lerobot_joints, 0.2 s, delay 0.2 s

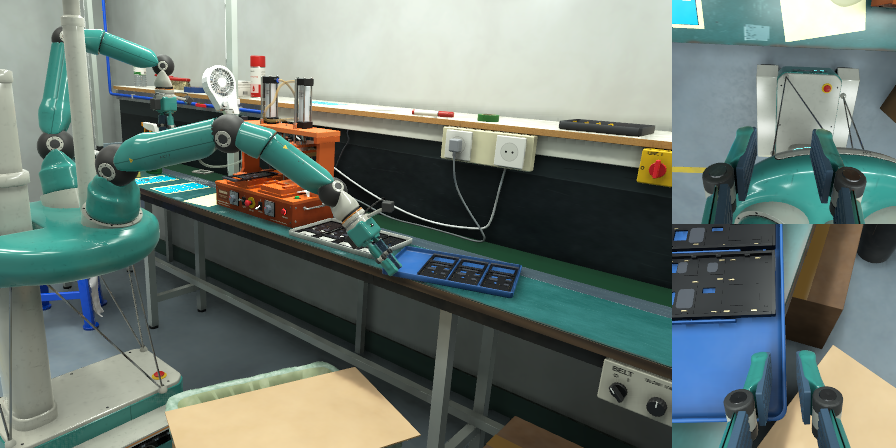R joints 57 49 58 -61 19 -120, 417 -842 767, 23 -67 -71, -95 -32 0, 18. L joints -25 12 107 -19 71 33, 396 125 980, 0 0 -100, 0 -100 0, 40. Torso joints 440. Camera -586 -1552 1218, 72 64 -28, 67 -74 4
{"right_j1.pos": 57.2, "right_j2.pos": 48.9, "right_j3.pos": 58.5, "right_j4.pos": -60.5, "right_j5.pos": 18.6, "right_j6.pos": -119.8, "right_grip.pos": 19, "left_j1.pos": -24.7, "left_j2.pos": 11.6, "left_j3.pos": 107.4, "left_j4.pos": -19.3, "left_j5.pos": 70.6, "left_j6.pos": 32.7, "left_grip.pos": 41, "t1.pos": 440.0}

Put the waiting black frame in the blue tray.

{"right_j1.pos": 57.0, "right_j2.pos": 48.2, "right_j3.pos": 58.7, "right_j4.pos": -59.3, "right_j5.pos": 19.0, "right_j6.pos": -121.1, "right_grip.pos": 24, "left_j1.pos": -24.7, "left_j2.pos": 11.5, "left_j3.pos": 107.4, "left_j4.pos": -19.3, "left_j5.pos": 70.5, "left_j6.pos": 32.7, "left_grip.pos": 41, "t1.pos": 440.0}
